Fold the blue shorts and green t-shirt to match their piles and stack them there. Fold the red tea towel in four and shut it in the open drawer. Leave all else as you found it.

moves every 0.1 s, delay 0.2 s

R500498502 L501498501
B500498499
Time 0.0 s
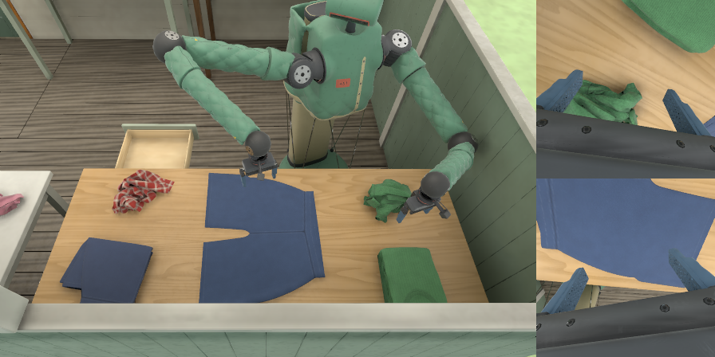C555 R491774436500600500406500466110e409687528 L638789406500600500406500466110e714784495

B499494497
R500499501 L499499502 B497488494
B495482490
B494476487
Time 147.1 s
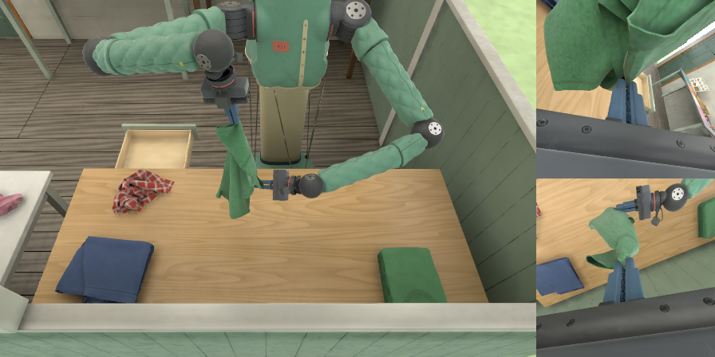C555 R477668412514599500598486487002e373660478 L485764425405525519502444583003e650739471

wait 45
R500498502500500499500 L509495500498500499500
R499498502500501499500 L519491498495501497500
R497498502501502498500 L529486497493501494500e517474500
R496498502501503497500 L536483496491501492500e522466501
R494499502500504497500 L538480494490501491500e522463502
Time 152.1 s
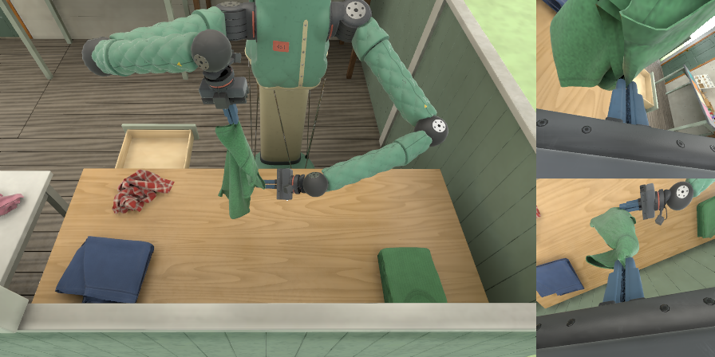C555 R475668412516599501598485485002e372661479 L492761424406530518500449586003e656732472

R494500502500504497500 L536479494489501491500
R493499501501503497500 L535477494489501491500
R493500501501503497500 L533477495490501490500
R493500501501503497500 L531476494490501490500e514466504
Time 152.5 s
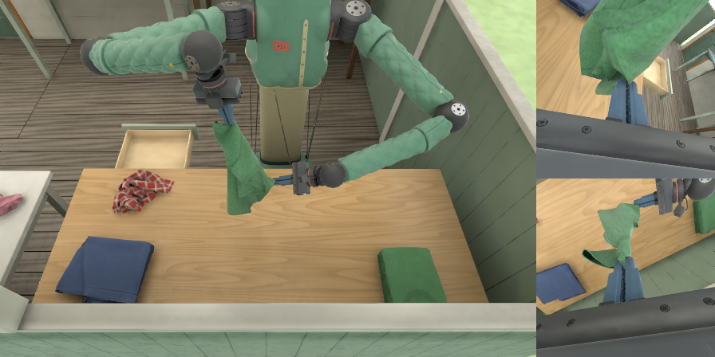C555 R472668412520598500596480480002e368663482 L508752421412545513495464593003e667716475

R493500502501504497500 L529474495490502491500e511465503
R492501502501505497500 L527472495491502491500e509467503
R493502502501506497500 L525471496493502490500e504471501
R492503502502506496500 L524469495494502489500
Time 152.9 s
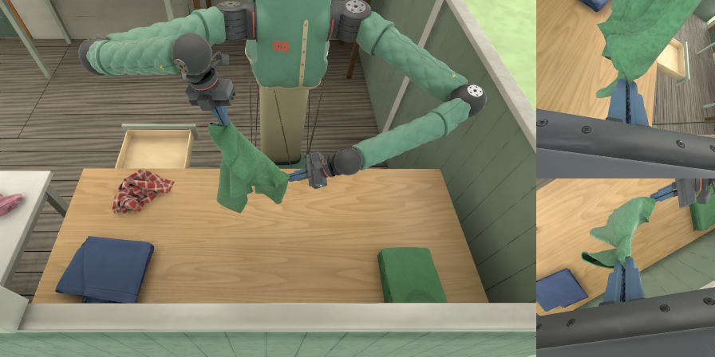C555 R469669412525597501594476474002e365665485 L520742419419558508493478597003e674699478

R491505501502507496500 L525466496494502488500
R490507501502507496500 L523465496495502488500
R491507502502507496500 L522463496495502489500e497469499
R491508502503507496500 L519463497495502489500e495469498
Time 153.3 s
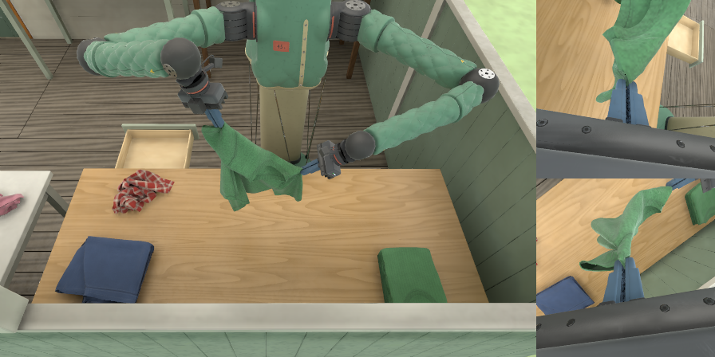C555 R465672411530595501589472464002e361669488 L530728416430571504493487599003e677685480

R491509501503507496500 L518462497495502489500e494470498
R491509501502507496500 L515462497495503489500e493473497
R491509501502507496500 L513461497495502489500e489473495
R492509501503508496500 L511460498497502489500e487471494
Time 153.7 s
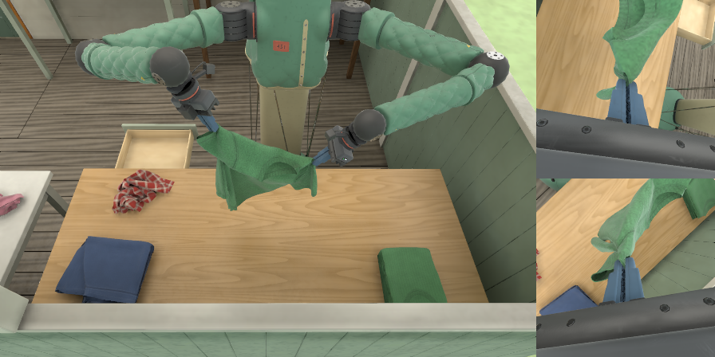C555 R460676412536593501583469454002e356672493 L538713414442582501495495600003e677671482

R492510502504509495500 L510461499499502489500
R493510502504509495500 L509461500499501488500
R492511502504509495500 L508459500499501488500e481470493
R493511501504509494500 L508458500499501489500e480471493
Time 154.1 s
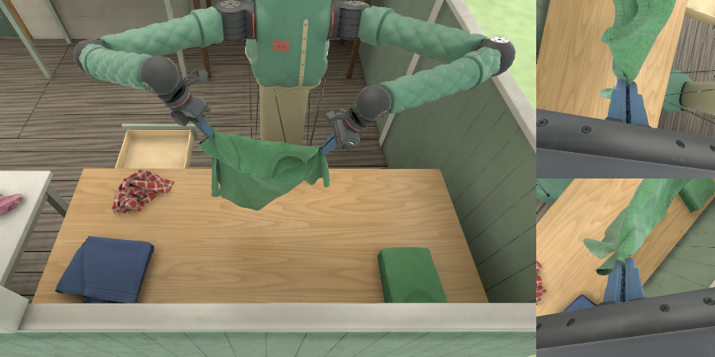C555 R457681411542591501574466442002e352676498 L542697413457590500497499600003e673658481

R494511502504508495500 L506460500499501489500e479473493
R495509502504507496500 L505467501500501491500e481478493
R498507501503505497500 L504475501500501493500
R500503501 L504487501
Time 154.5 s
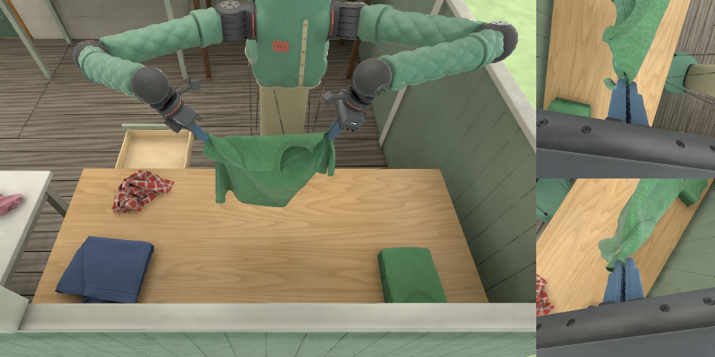C555 R453687412549587501564465432002e349680502 L544681413471596499498500600003e666646480

R501500501500501500500 L503495501
hold
hold
hold
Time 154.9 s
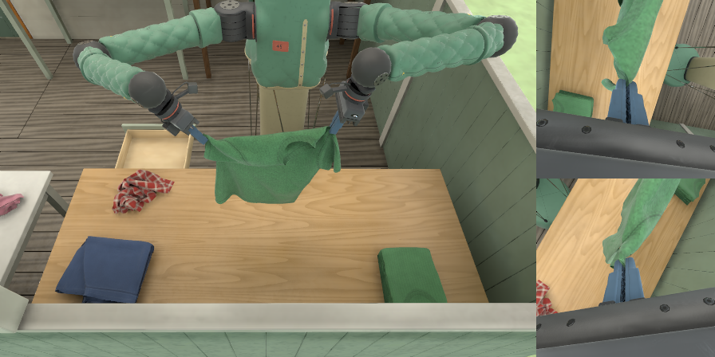C555 R453688411550587501562465430002e348680503 L544678413474597500499500600003e665643480

hold
R501498502 L500498502
L500499502
R502498502 L501499502
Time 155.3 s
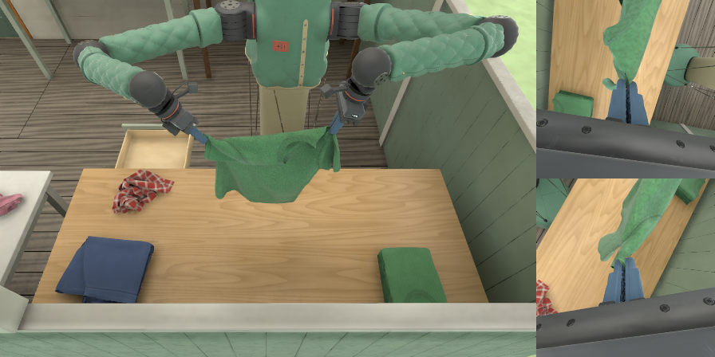C555 R453688411550587501562465430002e348680503 L544678413474597500499500600003e665643480

hold
L502498502
hold
hold
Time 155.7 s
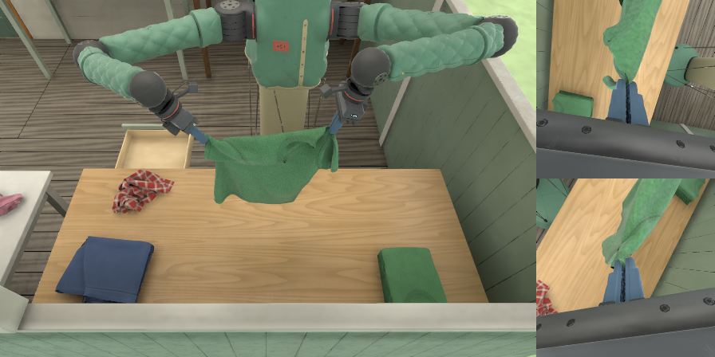C555 R453688412550587501562465430002e348680503 L544678413474597500499500600003e665643480

hold
hold
hold
hold
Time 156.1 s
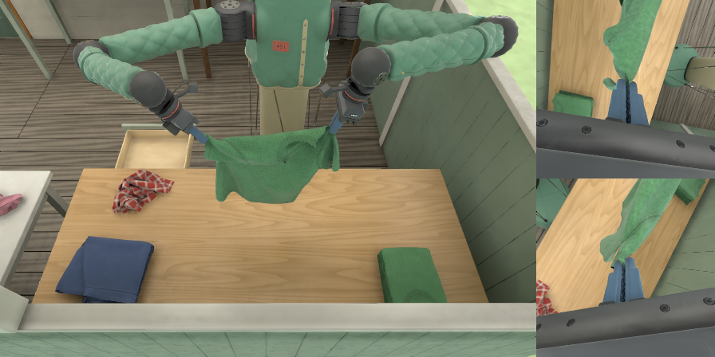C555 R453688412550587501562465430002e348680503 L544678413474597500499500600003e665643480

hold
hold
hold
hold
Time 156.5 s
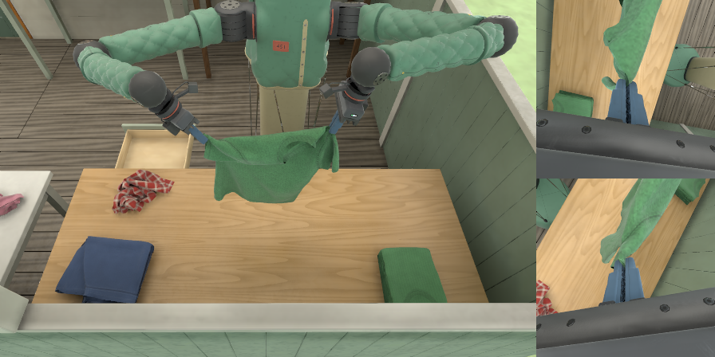C555 R453688412550587501562465430002e348680503 L544678413474597500499500600003e665643480

hold
hold
hold
hold
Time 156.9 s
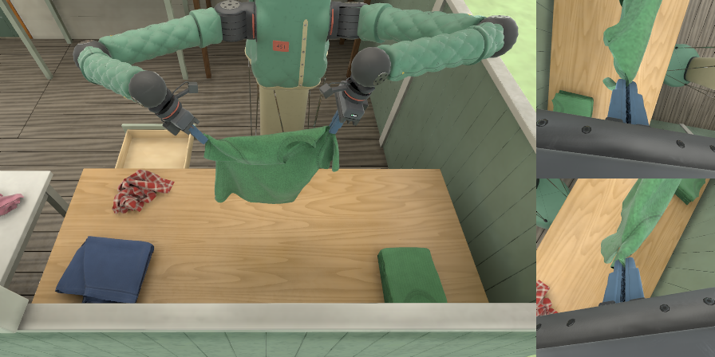C555 R453688412550587501562465430002e348680503 L544678413474597500499500600003e665643480

hold
hold
hold
hold
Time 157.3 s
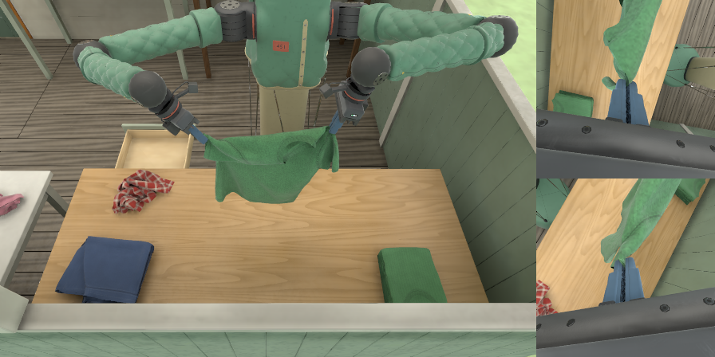C555 R453688412550587501562465430002e348680503 L544678413474597500499500600003e665643480

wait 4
R505507502501502498500e503504495 L501498502500500499500
R509519502503504497500e502508496 L501497502
R513531502505506496500e501513497 L501496501500500498500
R517538501506508494500e501517497 L501496501500500496500
R520542501506509493500e502520495 L501496501500500496500
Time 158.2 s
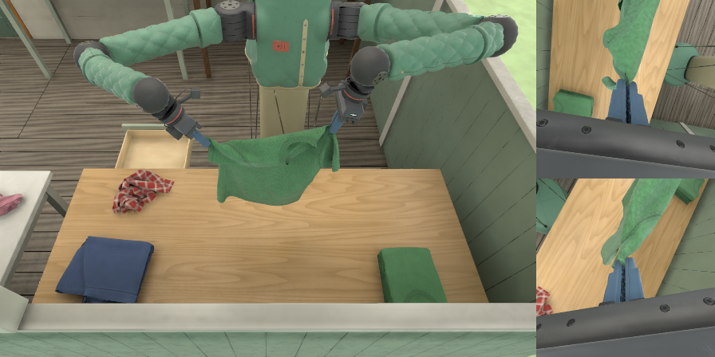C555 R456696412553585502557466425002e347683504 L544677413476597500499500600003e664643480

R521539501506509493500e503519494 L502496501499500496500
R523538502506509494500e505518492 L502495502499500496500
R524537503506509494500e506519491 L502497503500500496500
R524534502506509494500e506516491 L502494502500500497500
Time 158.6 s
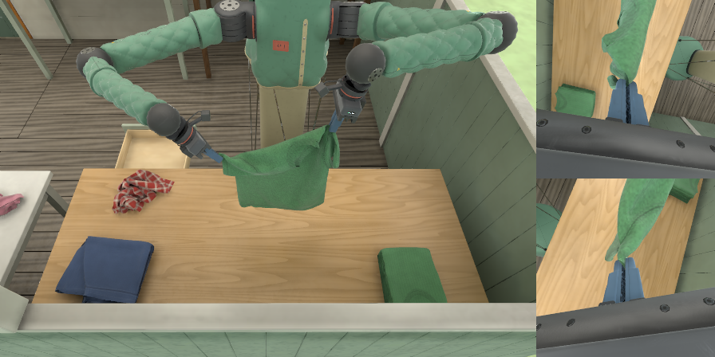C555 R464714412561579502543468416002e347690504 L544676413482598499499500600003e661640479

R525533501506508494500 L501496501500500497500
R528532501505506495500 L501497501500500497500
R531534501505505495500 L501496501500500496500
R534532501504505496500 L502496501500500497500
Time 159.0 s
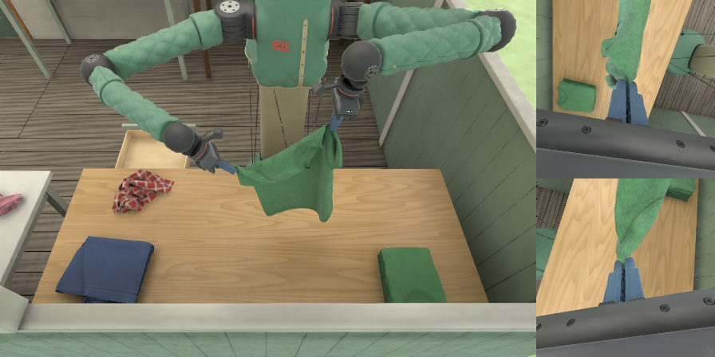C555 R476731412568573501530474408002e349697502 L544675413488599500499500600003e659637478

R538532502504504496500e518518477 L501496502500500497500
R539530502504504496500e520518476 L501496502500500497500
R539530501504505496500e521518476 L501495502499500497500
R537527501504505496500 L501496502499500497500
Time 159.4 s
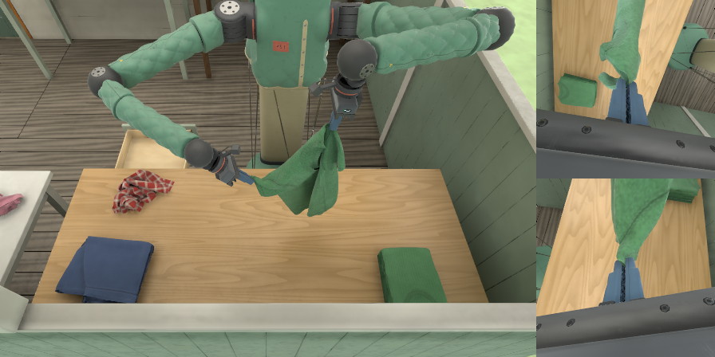C555 R490743412572569502524478405002e355704494 L544674413492600500499500600003e657635478

R534523502504504496500 L501496502500500497500
R529520502504504496500 L501496502500500497500
R524515501504504496510 L501497502500500497500
R517510502504504497506e512510489 L501498502500500497500
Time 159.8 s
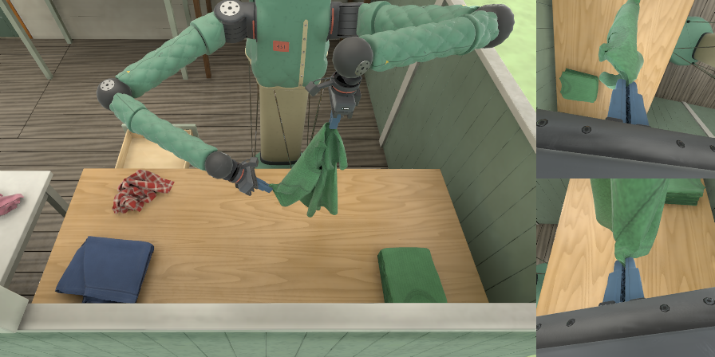C555 R504755412576564502516483403002e361711488 L544673413497600500499500600003e654633477

R511505502502503498522 L502498501500500498500
R507502501501502499500
R505502501500500500528 L502498502
R503501501500500500500
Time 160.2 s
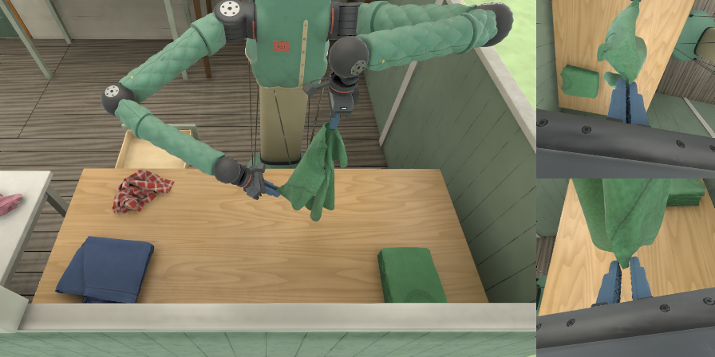C555 R510758412579562501512486402024e364713486 L544673413500600500499500600003e653632477

R502500502500500500510
R500499502501501500500
R498498501502501499505
R491497501503502499500
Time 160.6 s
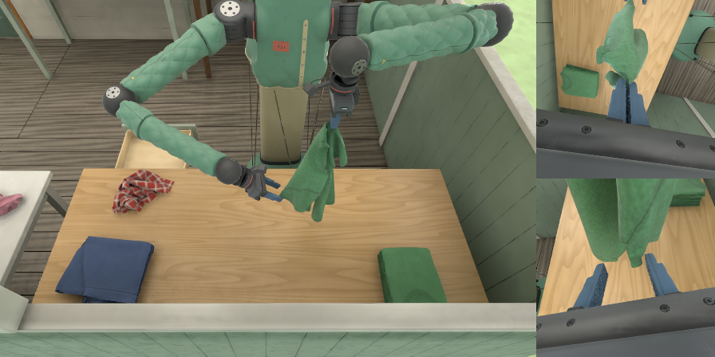C555 R510759412579562501511487402052e364713486 L544673413500600500499500600003e653632477

R483495500503503499505
R474492500503503498500
R467491500504502498505e487501516
R459490499504503498500e484498520
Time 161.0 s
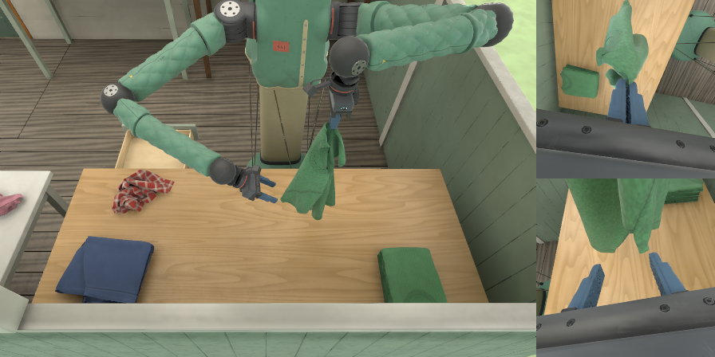C555 R503757412580560501508491401062e360714490 L544673413500600500499500600003e653632477

R458489499503503498503e485498520
R463490499503502499500e488498516
R473492500502501500500e493500510
R486495500e498501503
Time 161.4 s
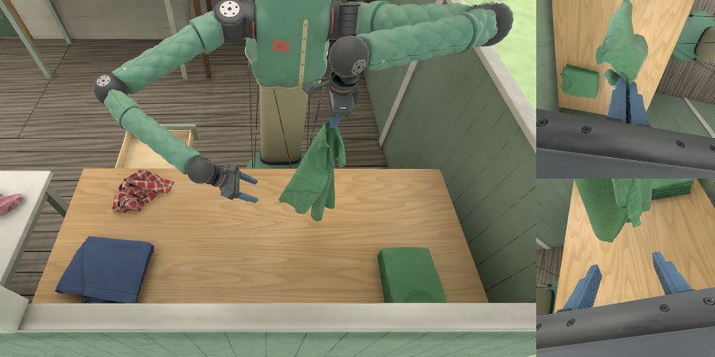C555 R486754411582558501504496400070e352711501 L544673413500600500499500600003e653632477

R496497501
R501498501500500500500
hold
hold
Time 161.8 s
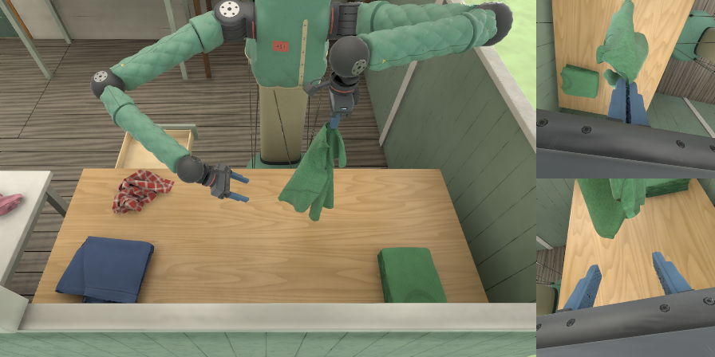C555 R482753411582558501503497400070e350711503 L544673413500600500499500600003e653632477

hold
R502498501
hold
hold
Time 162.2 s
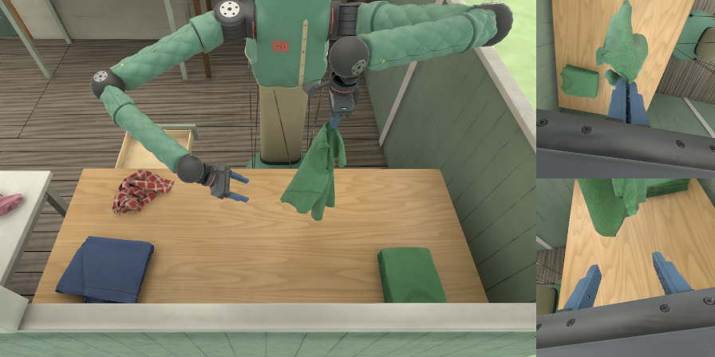C555 R481753411582558501503497400070e350711503 L544673413500600500499500600003e653632477

hold
hold
hold
hold
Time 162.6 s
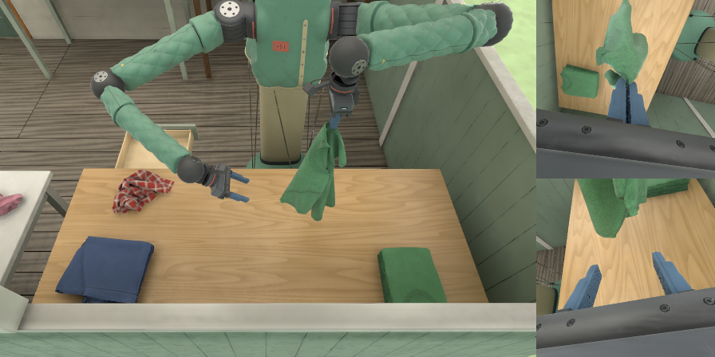C555 R482753411582558501503497400070e350711503 L544673413500600500499500600003e653632477

hold
hold
hold
hold
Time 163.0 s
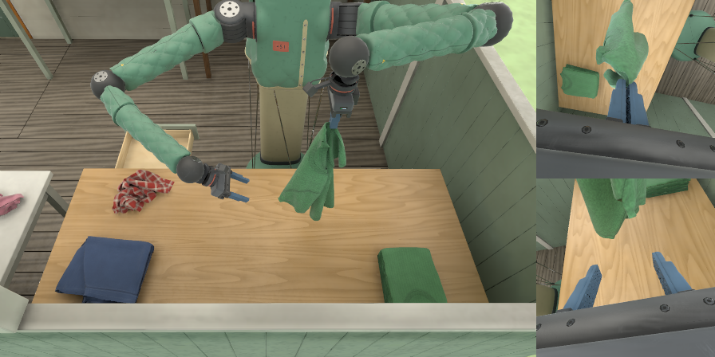C555 R482753411582558501503497400070e350711503 L544673413500600500499500600003e653632477

hold
hold
hold
hold
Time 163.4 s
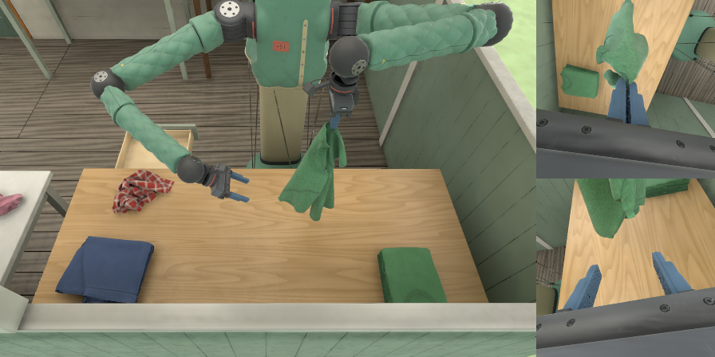C555 R482753411582558501503497400070e350711503 L544673413500600500499500600003e653632477

hold
hold
hold
hold
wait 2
